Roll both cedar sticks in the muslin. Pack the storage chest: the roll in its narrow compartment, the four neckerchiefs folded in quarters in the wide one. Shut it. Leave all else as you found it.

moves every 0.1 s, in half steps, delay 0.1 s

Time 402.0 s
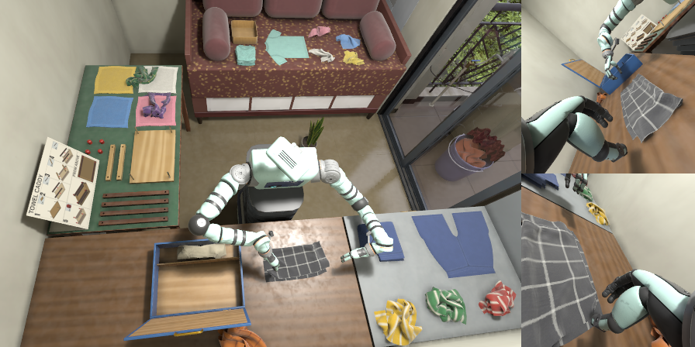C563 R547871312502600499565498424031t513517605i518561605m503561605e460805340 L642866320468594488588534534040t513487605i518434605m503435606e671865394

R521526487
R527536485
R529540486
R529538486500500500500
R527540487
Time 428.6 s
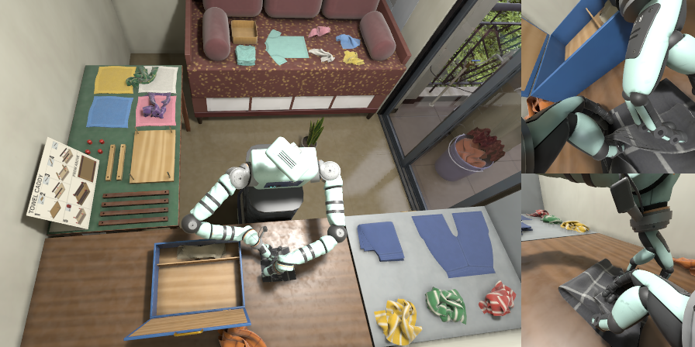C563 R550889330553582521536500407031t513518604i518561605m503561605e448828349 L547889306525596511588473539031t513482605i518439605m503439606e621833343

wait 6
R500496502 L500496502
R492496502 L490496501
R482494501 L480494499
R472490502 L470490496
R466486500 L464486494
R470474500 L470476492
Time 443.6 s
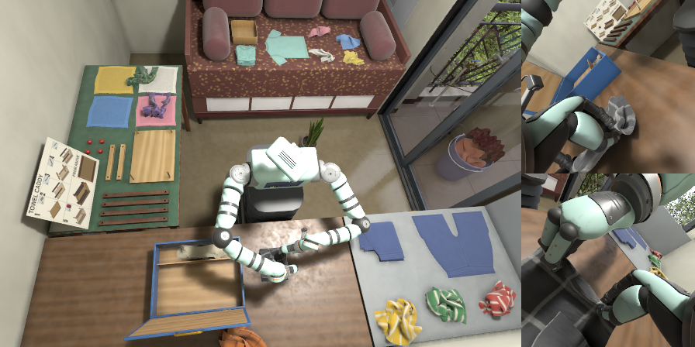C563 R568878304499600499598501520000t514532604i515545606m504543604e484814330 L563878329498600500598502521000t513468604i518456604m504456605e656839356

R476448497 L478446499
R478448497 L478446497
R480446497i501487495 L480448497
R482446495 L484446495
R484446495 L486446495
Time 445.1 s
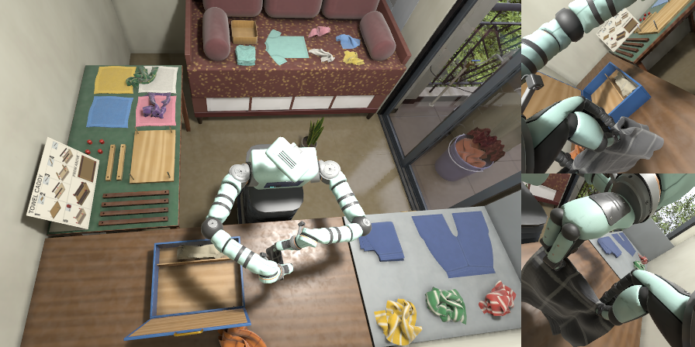C563 R555836298500600499598501520000t514531604i517544606m504543605e475797335 L550836323498600500598502521000t513468604i518456604m503456605e642810346

R498488502e506504496 L498488502
L500494502
hold
hold
hold
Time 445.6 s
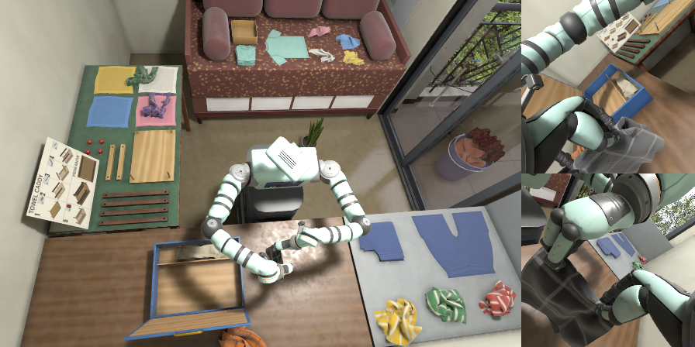C563 R554834298499600499598501521000t514531604i517544606m504543605e475797335 L550834323498600500598502521000t513468604i518456604m503456605e641809346

hold
R502498502
L502496502
hold
hold
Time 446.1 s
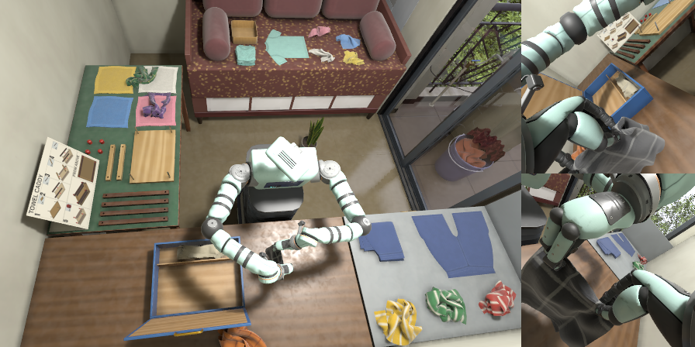C563 R554834298499600499598501520000t514531604i517544606m504543605e475797335 L550834323498600500598502521000t513468604i518456604m503456605e642809346

hold
hold
hold
L502498504
hold
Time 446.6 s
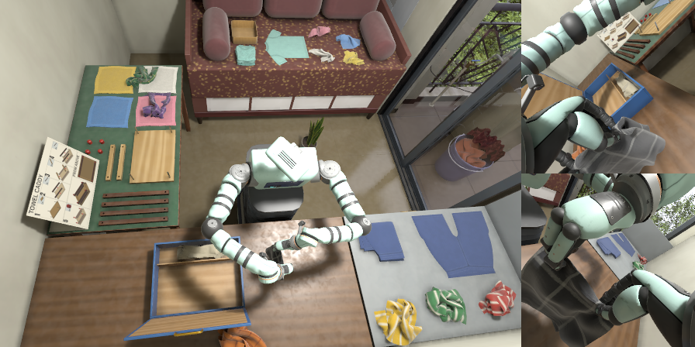C563 R554834298499600499598501520000t514531604i517544606m504543605e475797335 L550834323498600500598502521000t513468604i518456604m503456605e642809346

hold
hold
hold
hold
hold
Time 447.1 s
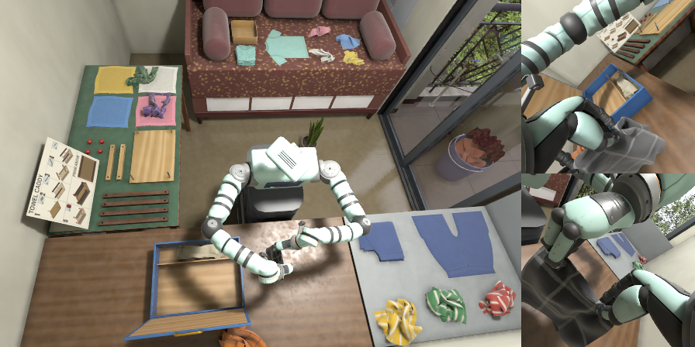C563 R554834298499600499598501520000t514531604i517544606m504543605e475797335 L550834323498600500598502521000t513468604i518456604m503456605e642809346

hold
R496490498500500504500 L494492498500500502500
R488484491500500506500 L486484491500500506500
R481478487498500508500e512500495 L481478485498500508500
R477472481497500512500e516502495 L477474481497500510500
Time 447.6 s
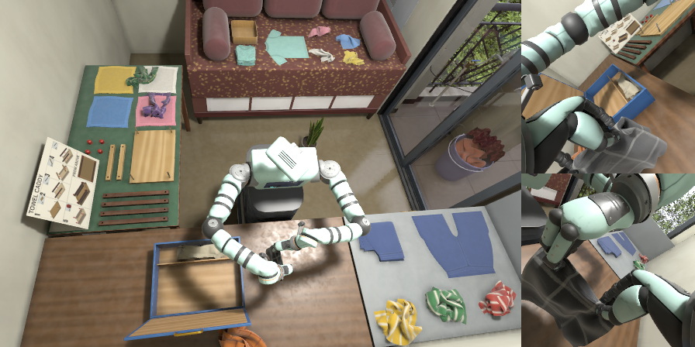C563 R553833297497600500598503520000t514531604i517544606m504543605e475796335 L549833322496600500598504520000t513468604i518456604m503456605e641809345

R475470479497500512500 L473472480499500512500
R473470478497500512500 L475472481499500514500
R473470480499500514500e524494495 L475472481497500514500
R475470481499500514500e528496494 L475472481497500514500
R479476483497500512500e524496495 L479476483497500512500
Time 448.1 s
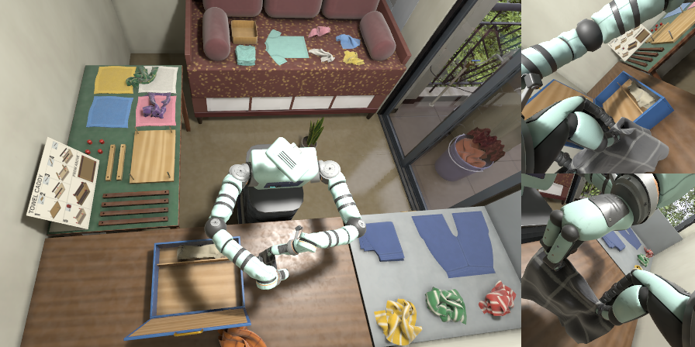C563 R545825290485599498597515520000t514531604i517544606m504543605e480794334 L540825315484599499597516520000t513468604i518456604m503456605e633810343

R485480487498500508500e522494495 L483482487498498508500
R490484493500500506500e518502497 L488486493498498506500
R492490498e514506495 L494490496500500504500
R496494500498500504500e510504497 L498492500
L500496502
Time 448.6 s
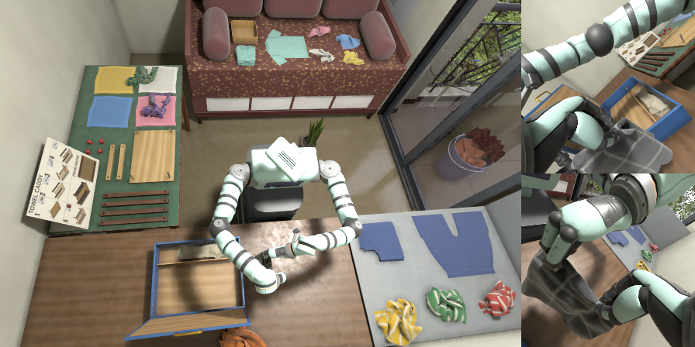C563 R541821286479598498596521520000t514531604i517544606m504543605e483793333 L537822311478598498595522520000t513468604i518456604m503456605e631810342

R502496502
hold
hold
B500495500
B501485500
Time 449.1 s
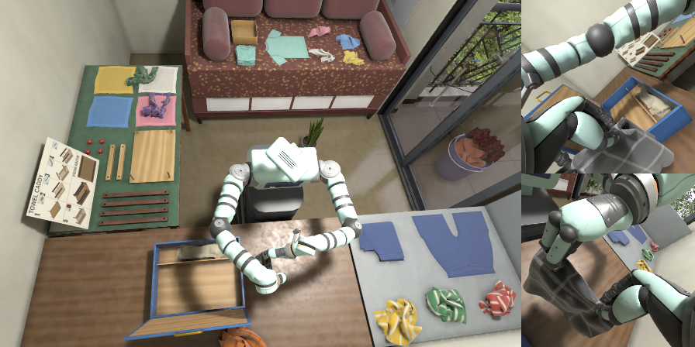C563 R541821286478598497595522520000t514531604i517544606m504543605e482793333 L536821311478598498595522520000t513468604i518456604m503456605e630810342

B501473501
B502462501
B502453500
R492498502500500498500 L492498502 B503446500
B503441501
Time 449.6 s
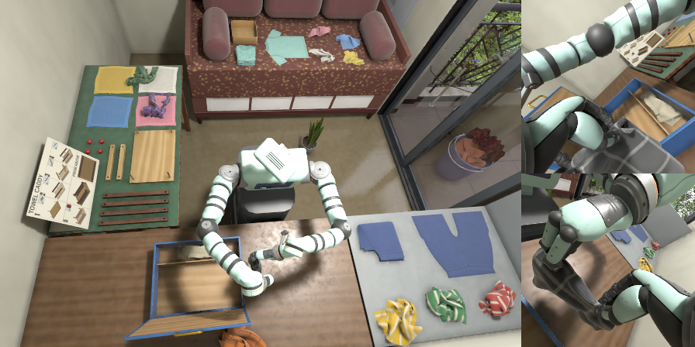C563 R525821284478598497595522520000t514531604i517544606m504543605e467793331 L520821309478598498595522520000t513468604i518456604m503456605e614810340

B503437501
R500498504 B503436501
B503437501
B503440501
B503445501
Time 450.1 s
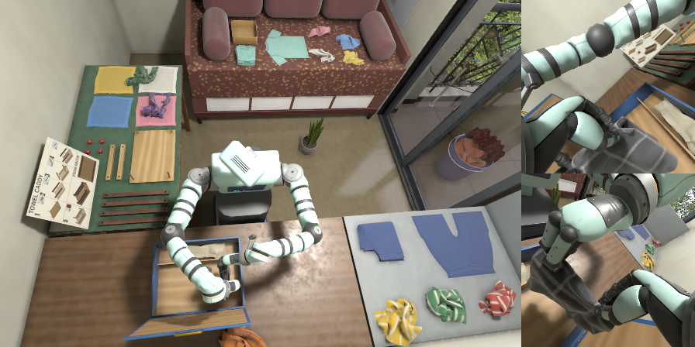C563 R491821278479598497595521521000t514531604i517544606m504543605e433793325 L486822303478598498595522521000t513468604i518456604m503456605e581810335

B502452500
B502462500
B501472500
B501483500
hold
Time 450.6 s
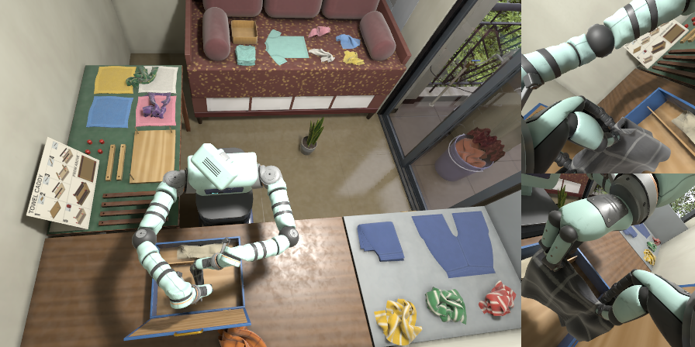C563 R467821274479598497596521521000t514531604i517544606m504543605e410793321 L462822299478598498595522521000t513468604i518456604m503456605e558810331

hold
hold
hold
hold
hold
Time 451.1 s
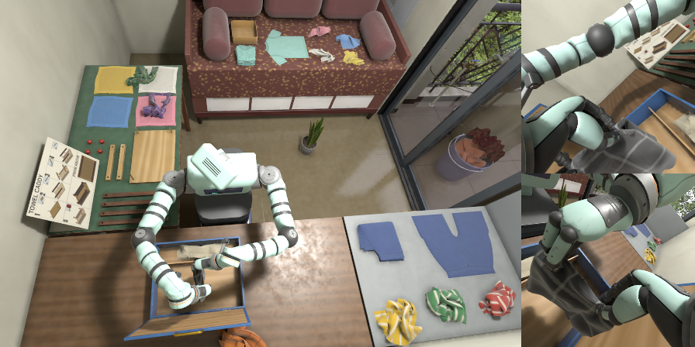C563 R466821274479598497595521521000t514531604i517544606m504543605e408793321 L462821299478598498595522521000t513468604i518456604m503456605e556810331

hold
hold
hold
hold
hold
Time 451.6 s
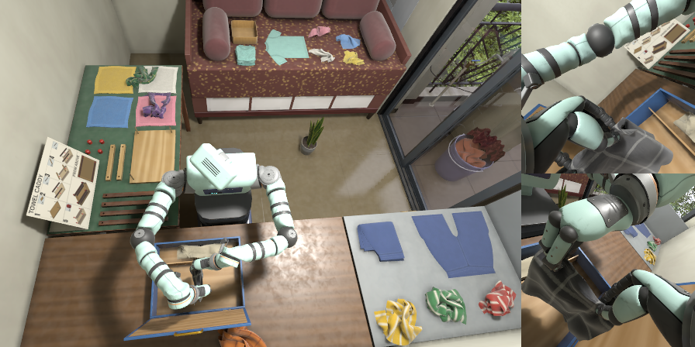C563 R466821274479598497595521521000t514531604i517544606m504543605e408793321 L462821299478598498595522521000t513468604i518456604m503456605e556810331

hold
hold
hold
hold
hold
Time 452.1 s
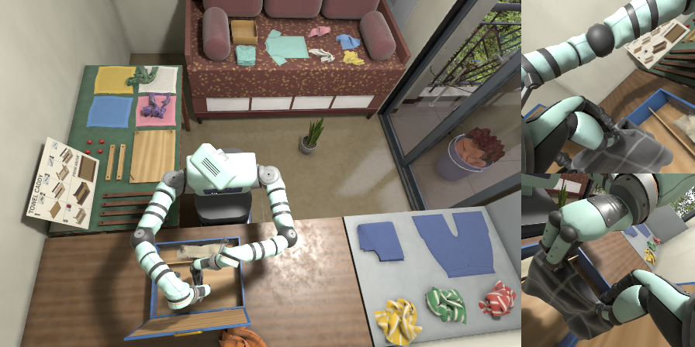C563 R466821274479598497595521521000t514531604i517544606m504543605e408793321 L462822299478598498595522521000t513468604i518456604m503456605e556810331

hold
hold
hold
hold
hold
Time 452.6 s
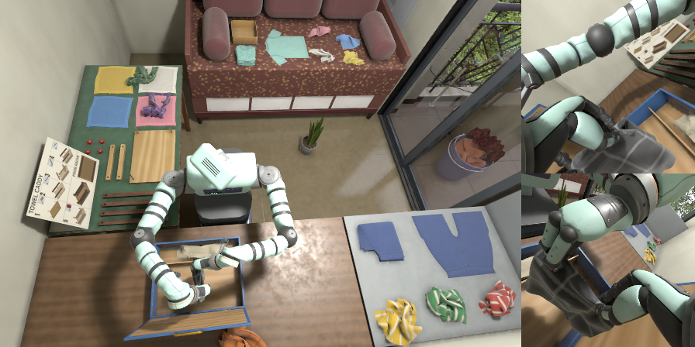C563 R466821274479598497595521521000t514531604i517544606m504543605e408793321 L462822299478598498595522521000t513468604i518456604m503456605e556810331

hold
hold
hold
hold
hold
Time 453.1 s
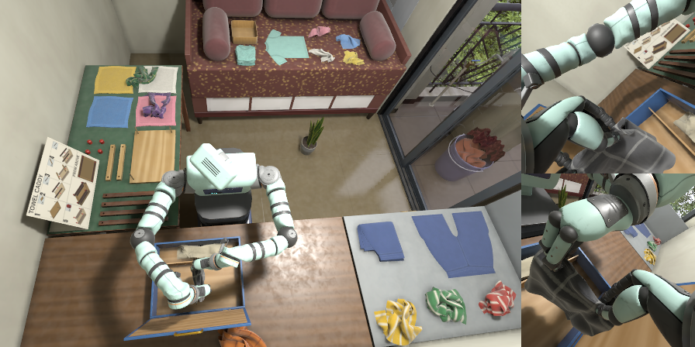C563 R466821274479598497595521521000t514531604i517544606m504543605e408793321 L462822299478598498595522521000t513468604i518456604m503456605e556810331

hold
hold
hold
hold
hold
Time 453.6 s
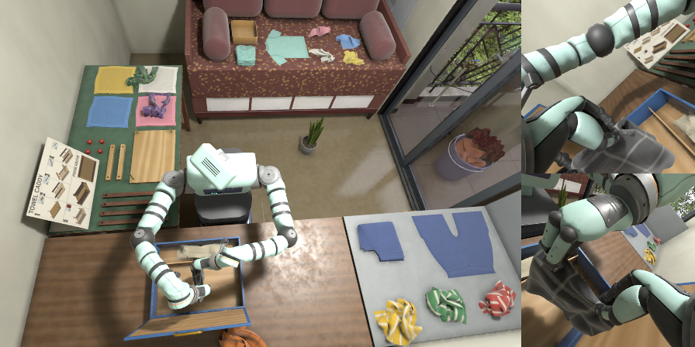C563 R466821274479598497595521521000t514531604i517544606m504543605e408793321 L462822299478598498595522521000t513468604i518456604m503456605e556810331

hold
R490498501 L490498501
R478502501 L478500501
R464504500 L466504500
R454504499 L456506498
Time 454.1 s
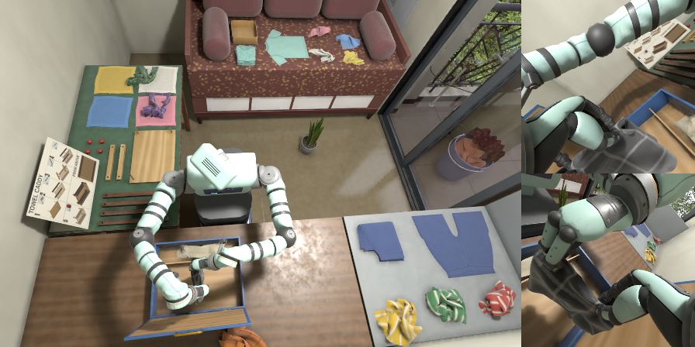C563 R464821274479598497595521521000t514531604i517544606m504543605e406794321 L459822299478598498595522521000t513468604i518456604m503456605e553810330

R452506499 L452504497
R454506497 L454504499
R454506497 L454506499
R454504497 L454506497
R454504497 L456504498
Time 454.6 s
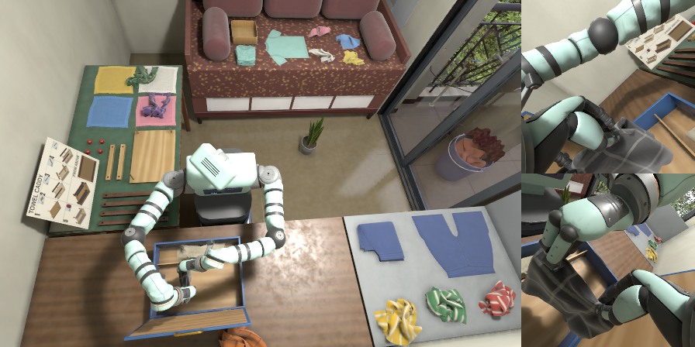C563 R451824273479598497596521521000t514531604i517544606m504543605e397796323 L446824298478598498595521521000t513468604i518456604m503456605e542810329

R454504499 L456504500
R454506499 L454504499
R454506497 L454506497
R454506497 L456508498
R456510498500500502500 L458510498
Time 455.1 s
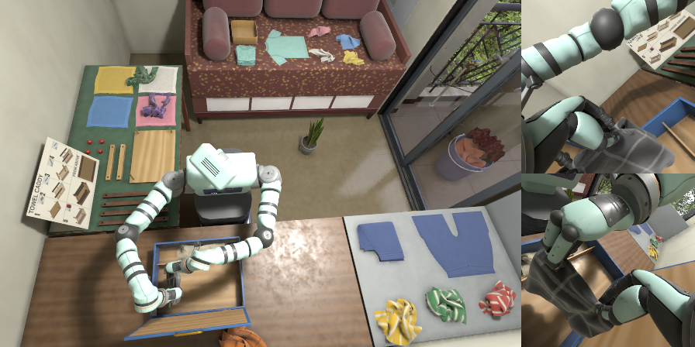C563 R437826271479598497596521521000t514531604i517544606m504543605e390798326 L433827296478598498595521521000t513468604i518456604m503456605e528810330

R460516500500500504500 L458514498498500504500
R462518500500500506500 L460518500498500506500
R462520498500500506500 L462522500500498508500
R462522498498500506500 L462524498500498508500
R462524500498500508500 L464524498498500506500
